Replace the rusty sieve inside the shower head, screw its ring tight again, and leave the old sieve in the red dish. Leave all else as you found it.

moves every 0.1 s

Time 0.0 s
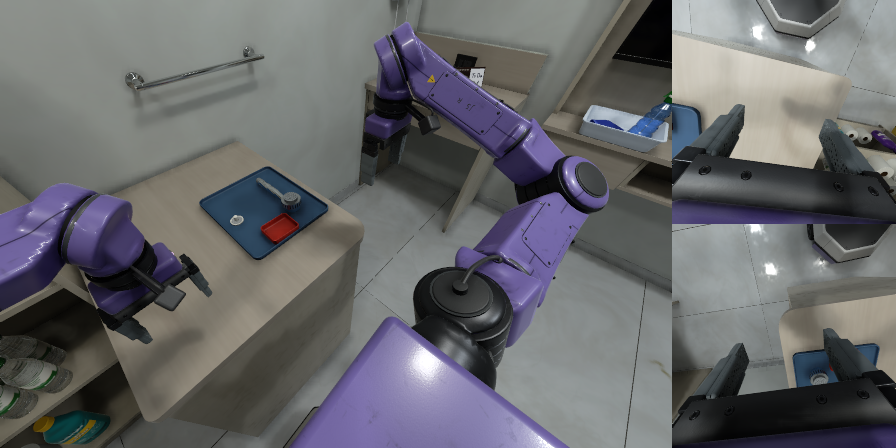C547 R523585368500600500434500425094e587566329 L430605296500600500434500425094e398537218 E451548

hold
B500500498
B500500492
B500500484
B500500475
R501500500 B500500466
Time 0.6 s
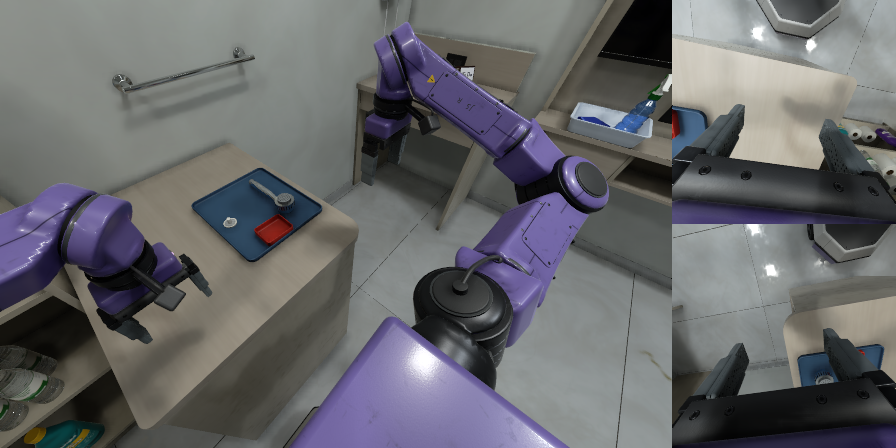C547 R523585368500600500434500425094e589566328 L430605296500600500434500425094e399537220 E451548

B500500458
R502500500 B500500452
L501500500 B500500445
B500500439
L501500501 B500500433
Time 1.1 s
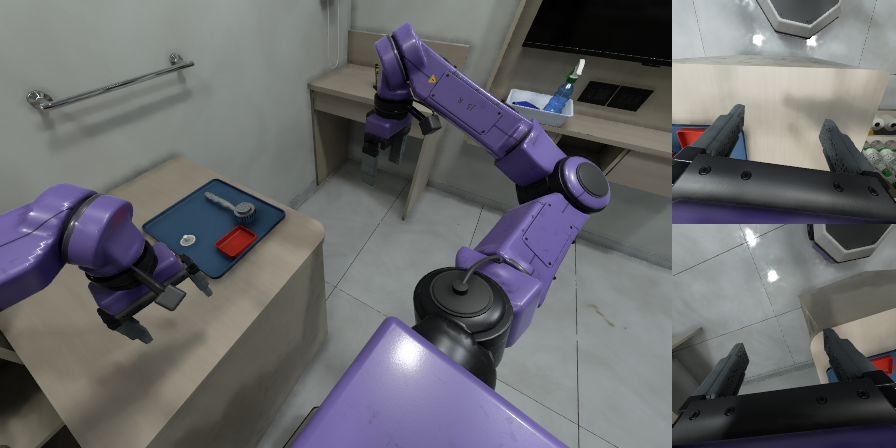C547 R523585368500600500434500425094e588566328 L430605296500600500434500425094e399537219 E451548

B501500428
B501500423
B500500419
R501500499 B500500417
L501499499 B500500415
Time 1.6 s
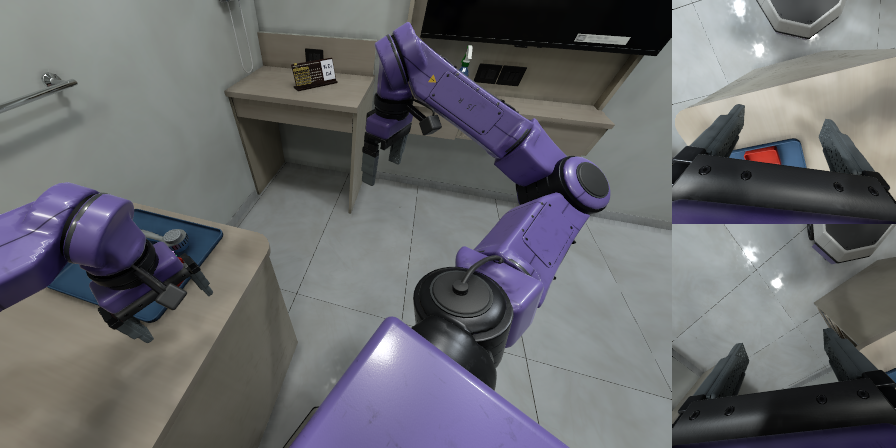C547 R523585368500600500434500425094e591566326 L430605296500600500434500425094e399537222 E451548

B500500413
B500500412
B500500412
B500500414
B500500416
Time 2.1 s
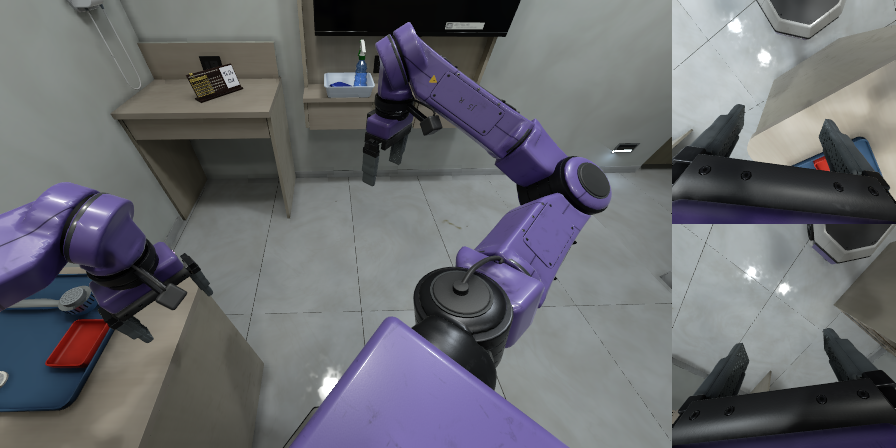C547 R523585368500600500434500425094e588566328 L430605296500600500434500425094e399537219 E451548

B501500418
B501500422
B500500426
B500500432
R500499499 B500500437
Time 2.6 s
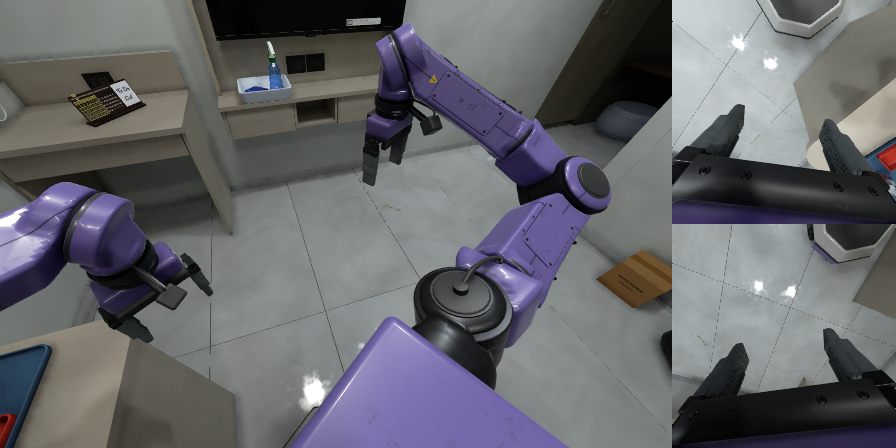C547 R523585368500600500434500425094e588566328 L430605296500600500434500425094e399537219 E451548

R499499500 B500500443
B500500449
B500500457
L499500499 B500500465
R499500499 B500500473
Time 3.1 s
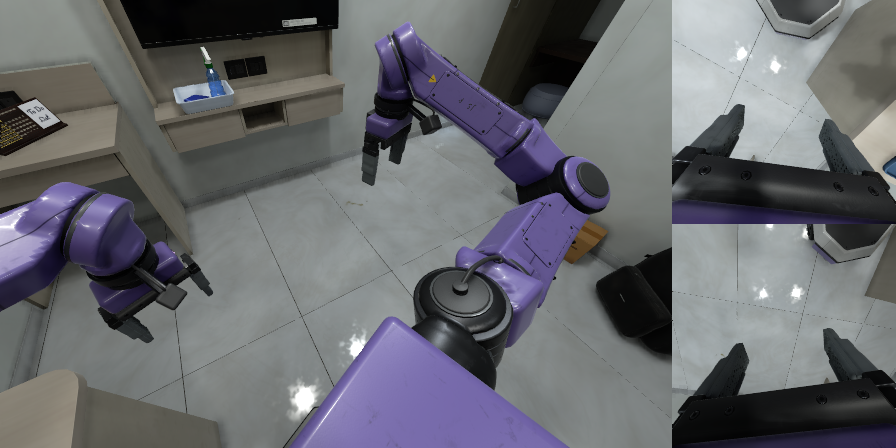C547 R523585368500600500434500425094e587566328 L430605296500600500434500425094e399537219 E451548

B500500481
B500500489
R498500500 L499500499 B504500496
B515500500
B530500500
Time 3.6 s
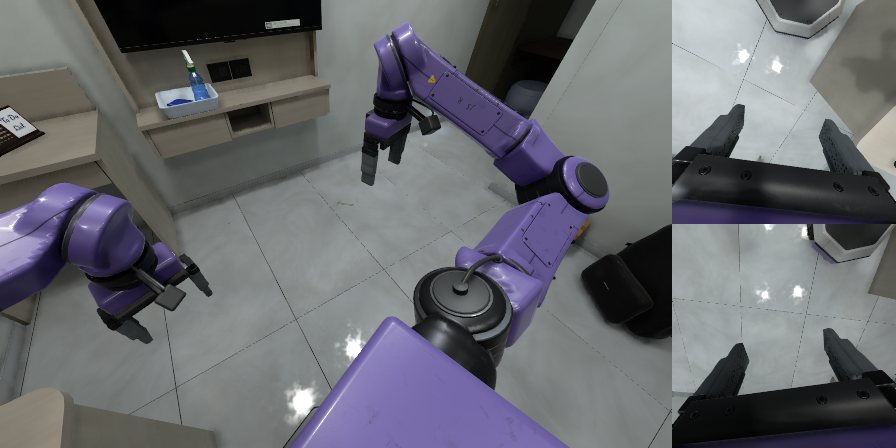C547 R522585368499600500434500425094e586566329 L429604296499600500434500425094e397537219 E451548

B544500500
B553500499
B553500499
B546500498
B532500499
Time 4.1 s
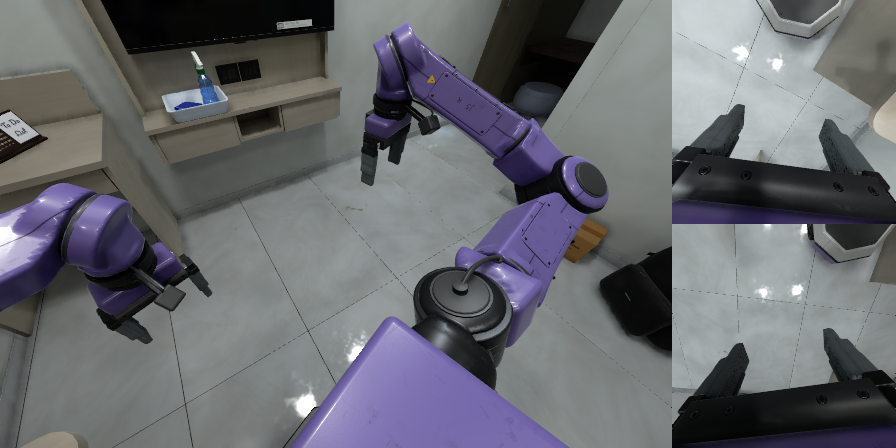C547 R523585368500600500434500425094e588566328 L430605295500600500434500425094e399537217 E451548

B516500499
hold
B500500500
B501500501
B503500501
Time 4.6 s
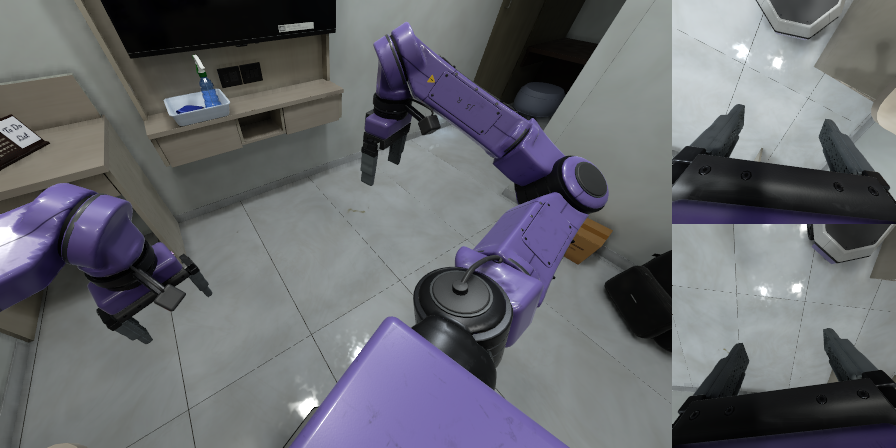C547 R522585368500600500434500425094e587566329 L429604296500600500434500425094e398537219 E451548

B504500500
B505500500
B506500500
B507500500
B508500499
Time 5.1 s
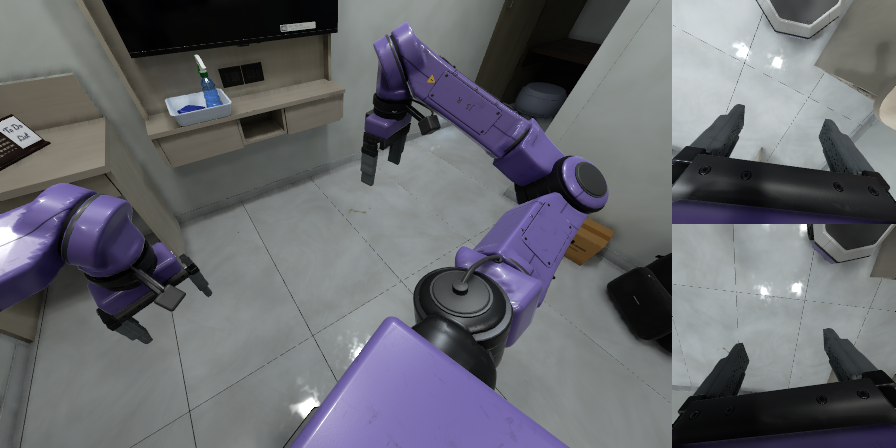C547 R522585368500600500434500425094e587566329 L429605296500600500434500425094e398537219 E451548

B508500499
B509500500
B510500500
B510500500
B510500500
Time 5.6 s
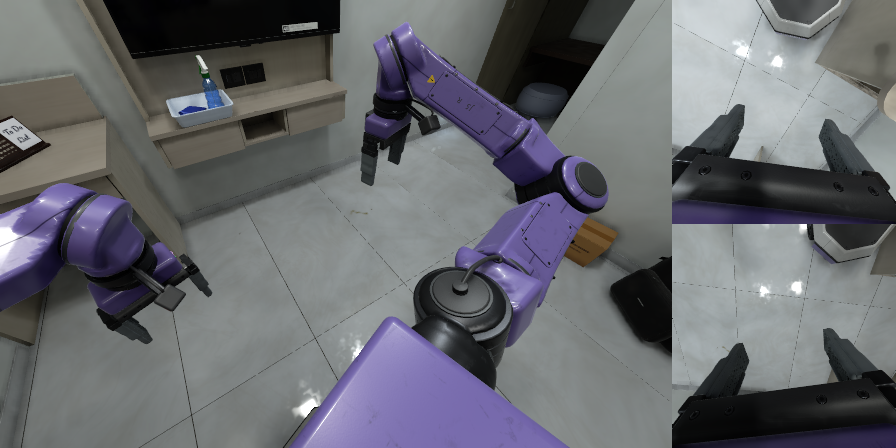C547 R523585368500600500434500425094e587566329 L430605296500600500434500425094e398537218 E451548

B511500500
B511500500
B511500499
B511500499
B512500499
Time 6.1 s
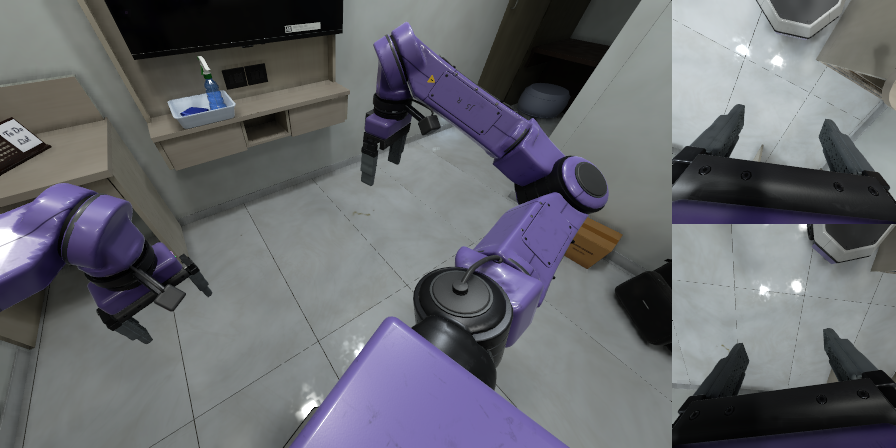C547 R523585368500600500434500425094e587566329 L430605296500600500434500425094e398537218 E451548

B511500500
B511500500
B511500500
B511500500
B510500500
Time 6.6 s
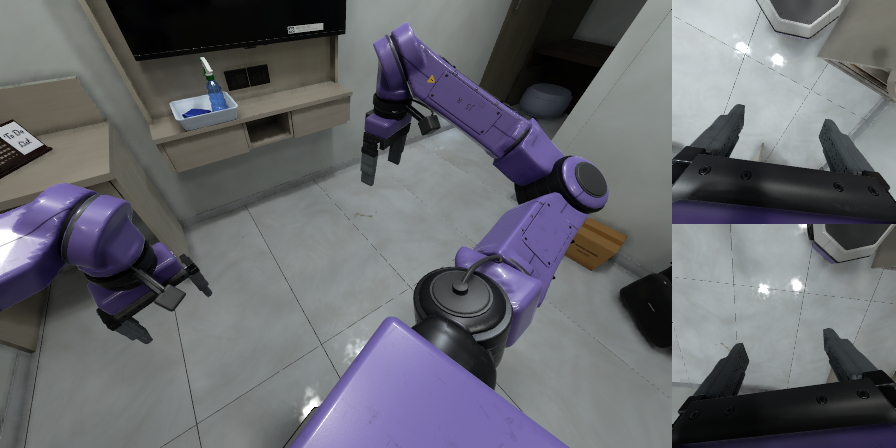C547 R523585368500600500434500425094e587566329 L430605296500600500434500425094e398537219 E451548

B509500500
B509500500
B509500500
B508500499
B507500499
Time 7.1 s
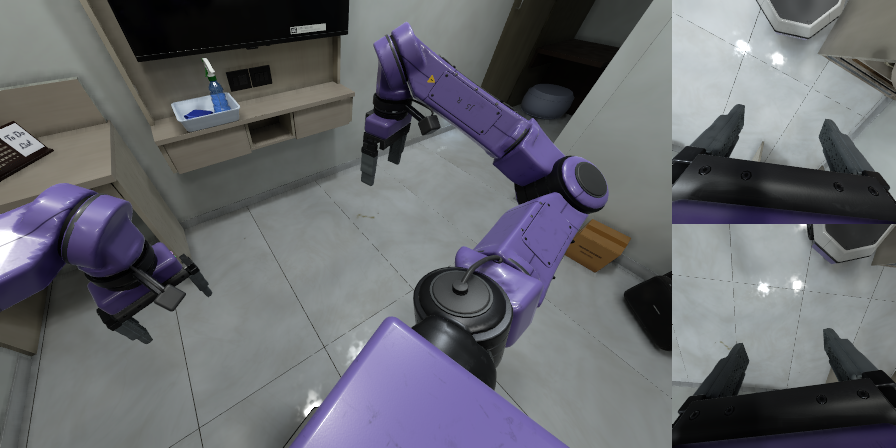C547 R523585368500600500434500425094e587566329 L430605295500600500434500425094e399537218 E451548

B506500500
B505500500
B504500500
B503500500
hold
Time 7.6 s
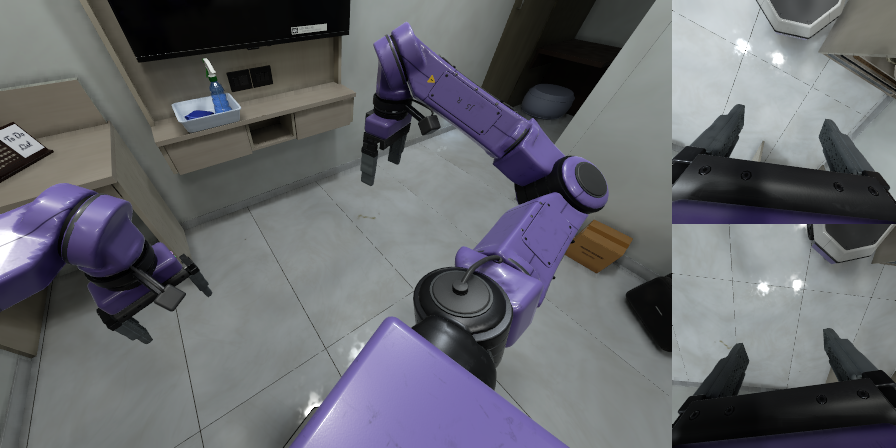C547 R523585368500600500434500425094e587566329 L430605295500600500434500425094e398537218 E451548

B501500500
hold
hold
hold
hold
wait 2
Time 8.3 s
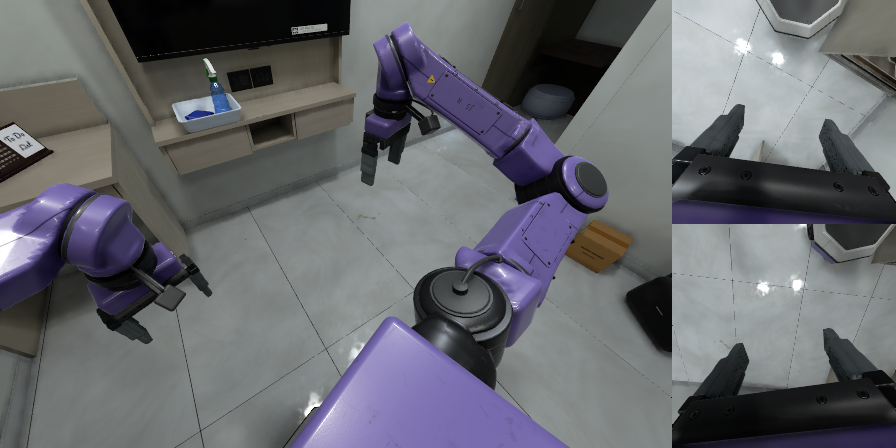C547 R523585368500600500434500425094e587566329 L430605295500600500434500425094e398537218 E451548

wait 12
B500500502
B500500509
B500500520
B500500533
R498500499 L498500499 B500500545
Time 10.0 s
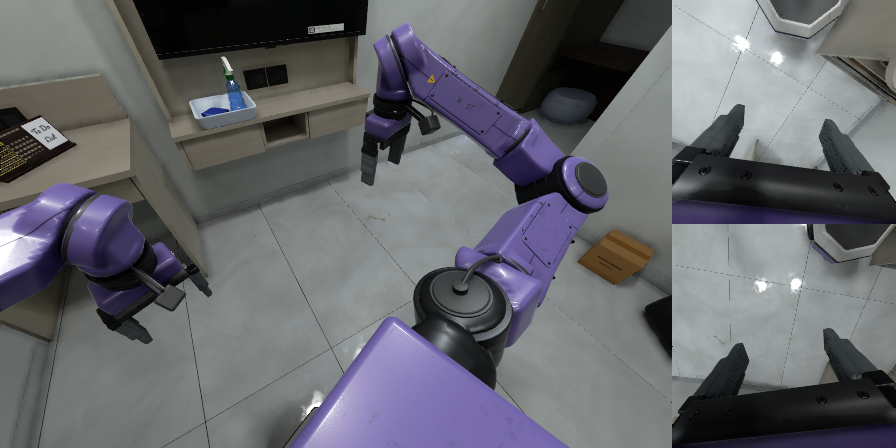C547 R522585368500600500434500425094e589566327 L429605295500600500434500425094e398537220 E451548

B500500555
R498500500 B500500564
B500500571
R499499500 L500500499 B500500577
B500500580
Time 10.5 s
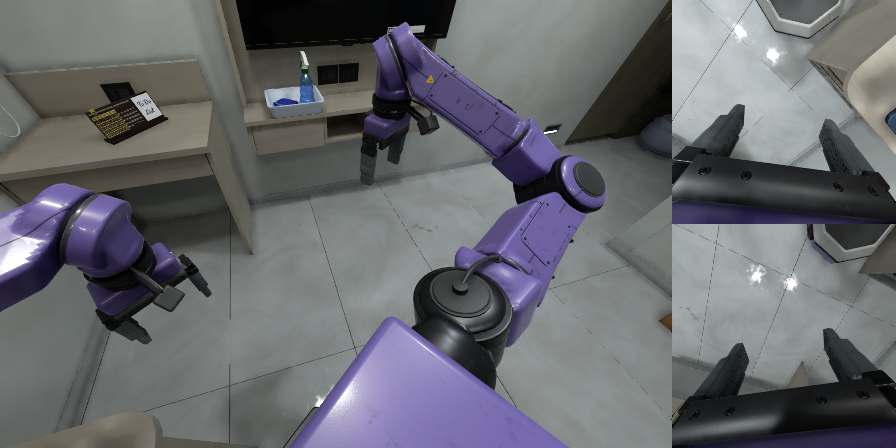C547 R522585368500600500434500425094e590566326 L429605295500600500434500425094e398537221 E451548

R499499499 B500500581
B500500581
B500500579
B500500575
B500500569
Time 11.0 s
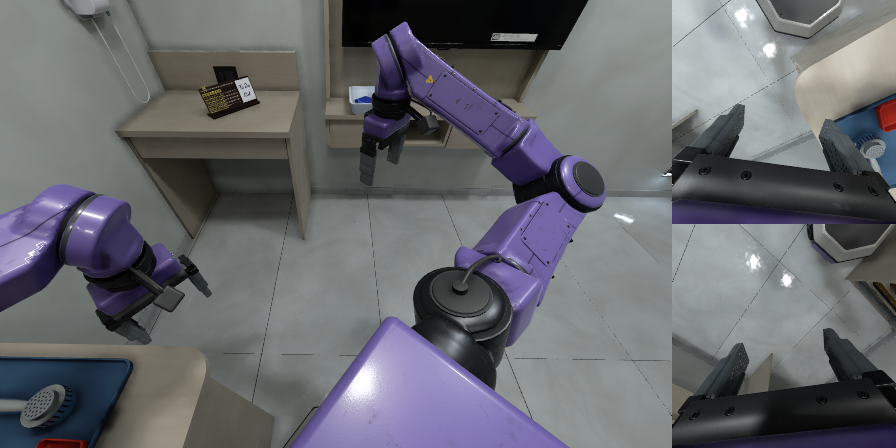C547 R522585368500600500434500425094e587566329 L429605295500600500434500425094e398537218 E451548

B500500561
R501500500 B500500552
B500500541
R502500500 B500500529
B500500517
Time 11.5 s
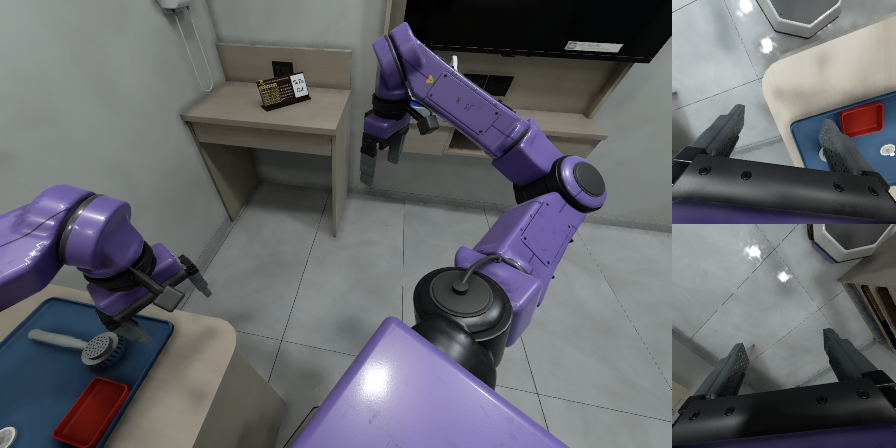C547 R522585368500600500434500425094e588566329 L429605295500600500434500425094e398537219 E451548

R502500500 L501500501
hold
R501500500
hold
hold
hold
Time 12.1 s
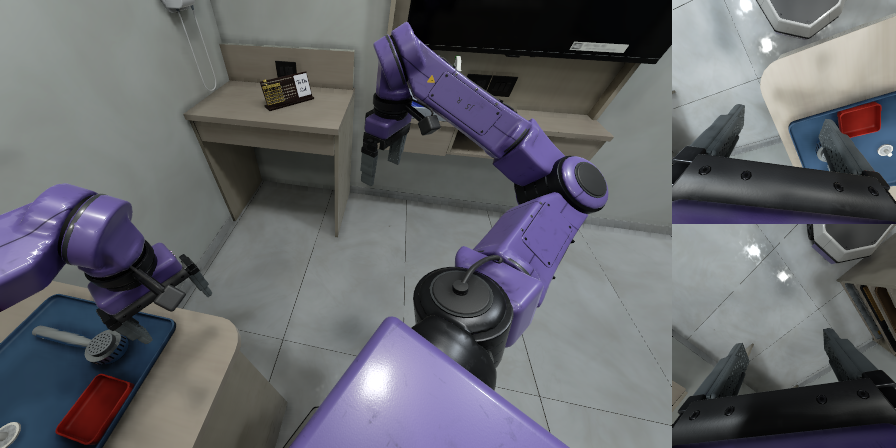C547 R523585368500600500434500425094e587566329 L429605296500600500434500425094e398537218 E451548

E512500
E536500
E570500
E603500
E630500
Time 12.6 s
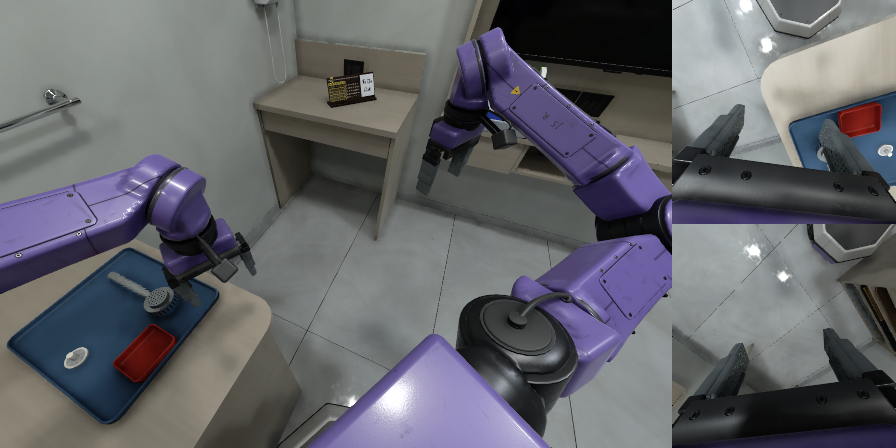C547 R561585355500600500415500447094e612566299 L451605312500600500415500447094e399537247 E468548

E646500
E649500
E640500
E618500
E586500
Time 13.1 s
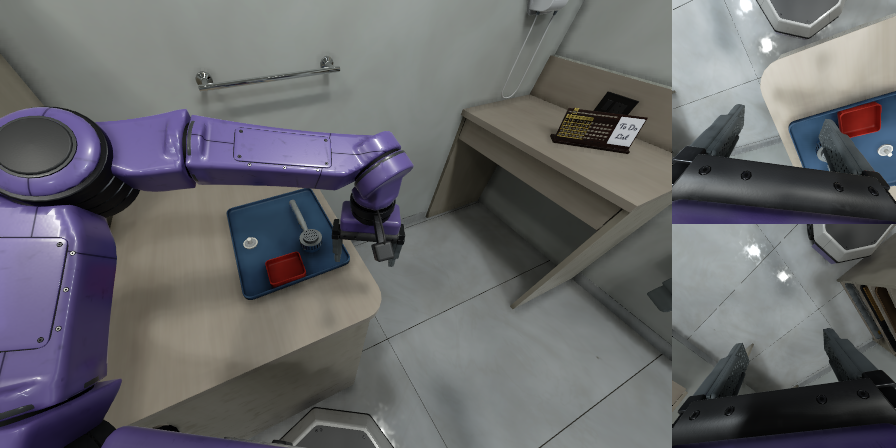C547 R624585289500600500401500511094e629566213 L511605323500600500401500510094e430537304 E506548

E550500
hold
hold
hold
hold
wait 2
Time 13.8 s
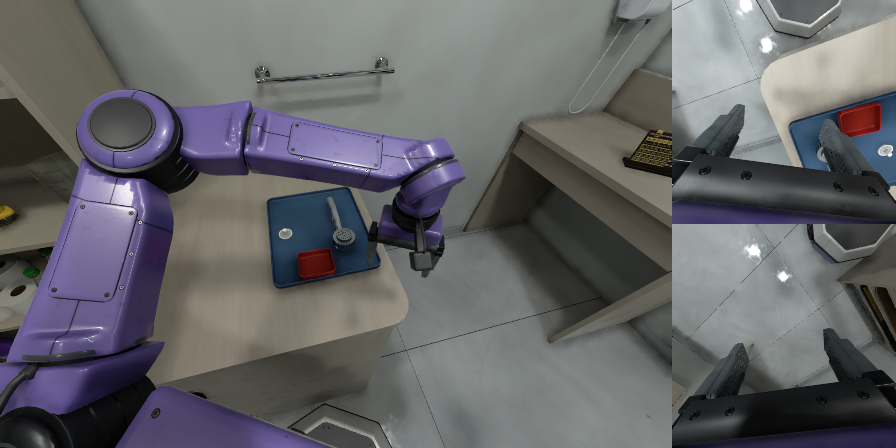C547 R632585266500600500404500528094e624566190 L527605319500600500404500527094e444537315 E516548

R494501504500499500500 L498501504500495500500
R486503510500497500500 L496501508500489500497
R471506521500494500500 L493503516500478500500
R457508532500492500497 L490504523500469500497
R445510540500489500500 L487506530500460500500
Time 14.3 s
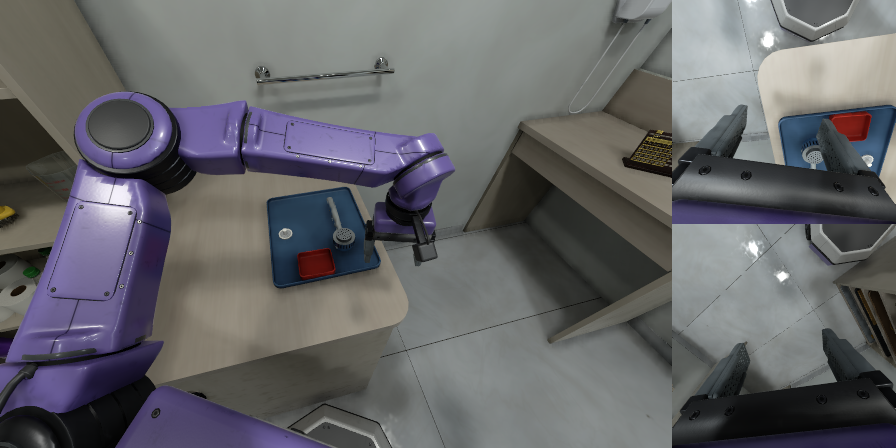C547 R625586271500600500403500523092e626568196 L525606324500600500400500508088e443538315 E516548

R439511545500488500500e513512555 L485506534500454500497e493503502
R437512546500487500500 L484507537500450500500e490506504
R436512547500487500500 L483507538500448500497
R435513546500487500500 L483508538500447500500
R435514547500487501496e495503568 L483508538500447500497
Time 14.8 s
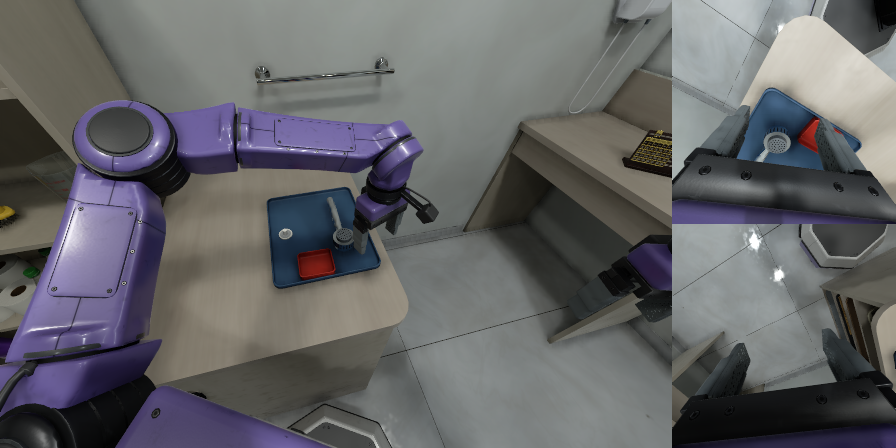C547 R600592290501600500400501505091e630572221 L519609338500600500419500442082e439541317 E516548

R435515547500487501500 L483508538500447500500
R436515547501487501497 L483508538501447500497
R436516546501487501500 L483508538501447500500
R436517546501487501500 L483509538500447500496
R436518546501487501500 L484509538499448499500
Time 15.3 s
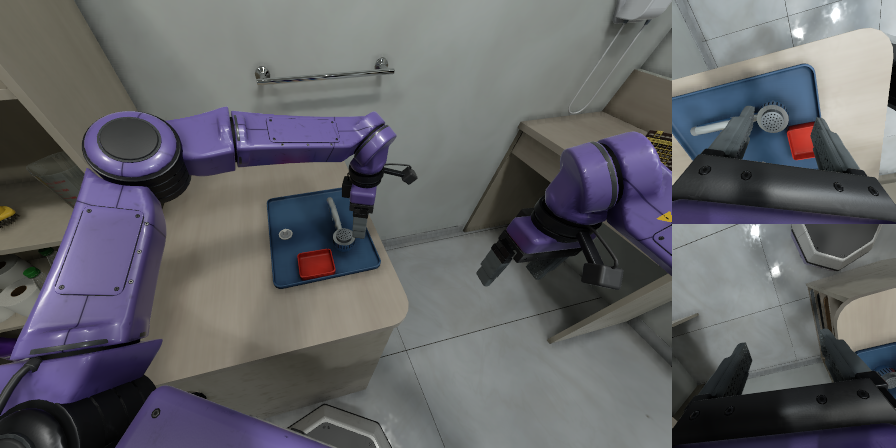C547 R571599311500600500401500485087e623574249 L512613355500600499489499401072e437545319 E516548

R436519546500487501497 L484509539499448499500
R436519547501487500500 L484510539499448498500
R437520547501488500500 L484510538499447498494
R437520546501488500500 L484510538499447498500
R437522546501488501500 L484510538498447498497
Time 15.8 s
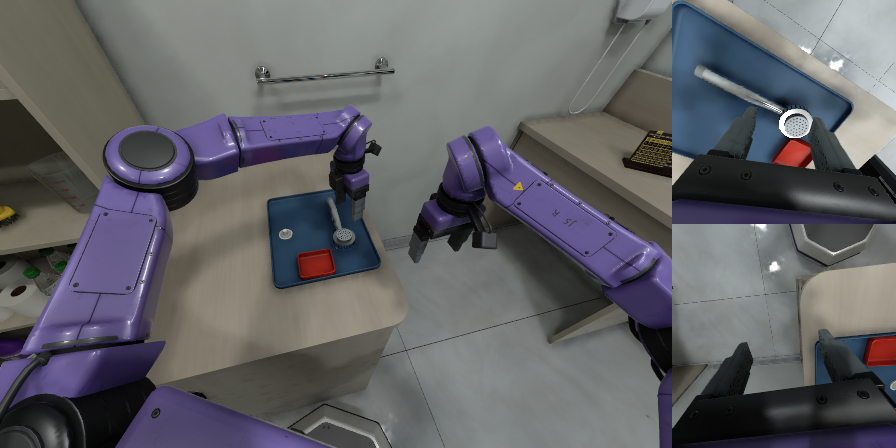C547 R548606328501600499405501469084e605577273 L506616370503600498553497415066e437550321 E516548

R437522546501487501500 L484511539498447498500
R438523546501487501496 L484511539498448498497
R438523546501487501500 L484511539499448498500
R438523546501488500500 L484511537499450498500
R440523545501488500500 L485510535499453498500
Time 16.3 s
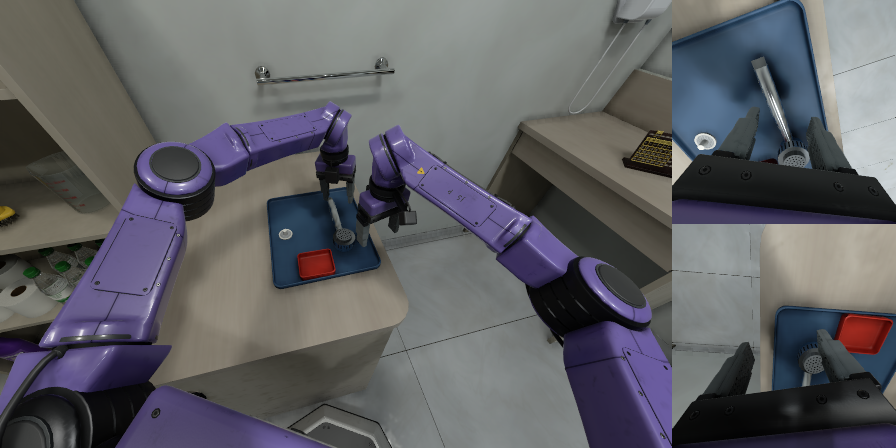C547 R519616348500600499413500451080e579578288 L498621387508600499598492481060e440557323 E516548

R445521541501489500500 L487509531499457498497
R457517533501491501500 L489507525499466498500
R470512523501494501500 L493505518500476499500
R485507513 L496502510500486500500
R494503506
